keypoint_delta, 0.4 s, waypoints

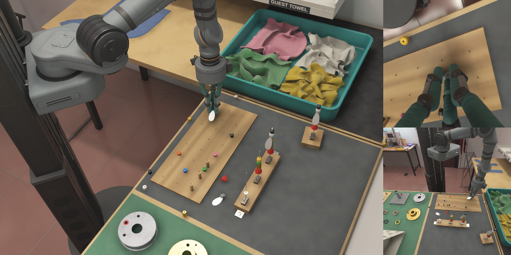R -17 1065 1014, -1 99 -13, 17 13 98, 12. Base. Camera 1908, -7 75 66, 100 9 0

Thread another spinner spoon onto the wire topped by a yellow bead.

R522442397527504540527495516
